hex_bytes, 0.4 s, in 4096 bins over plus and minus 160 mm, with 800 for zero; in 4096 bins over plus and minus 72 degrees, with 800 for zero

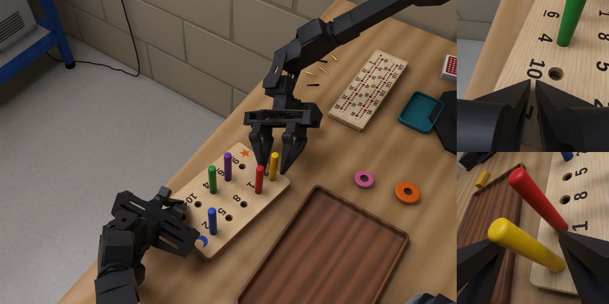R 78 710 480, -14 49 -86, -75 52 42, 42. L -91 741 416, 37 66 66, 86 4 -51, 4. Camera 771, -1 81 59, 100 1 0

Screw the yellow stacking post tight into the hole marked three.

7FD80681881981F8065D4800800800800800800EF8
